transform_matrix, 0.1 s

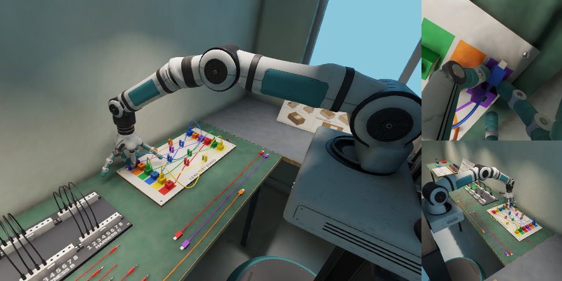R 770 90 795, 0 0 -100, 90 -44 0, 43, tips 0 -17 147, 110 -36 130, 7 11 147, -34 47 147, -112 -36 129. Base. Camera 162 532 1367, 41 -74 -54, -85 -52 7
matrix: 0.436 0.900 0.002 0.770 0.900 -0.436 0.003 0.090 0.003 0.001 -1.000 0.795; gripper: 0.043; thumb: 0.000 -0.017 0.147; index: 0.110 -0.036 0.130; middle: 0.007 0.011 0.147; ring: -0.034 0.047 0.147; little: -0.112 -0.036 0.129
base: 0.000 0.000 0.000

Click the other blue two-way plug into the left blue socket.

matrix: 0.436 0.900 0.002 0.770 0.900 -0.436 0.002 0.090 0.003 0.001 -1.000 0.794; gripper: 0.040; thumb: 0.000 -0.010 0.143; index: 0.111 -0.036 0.129; middle: 0.009 0.012 0.146
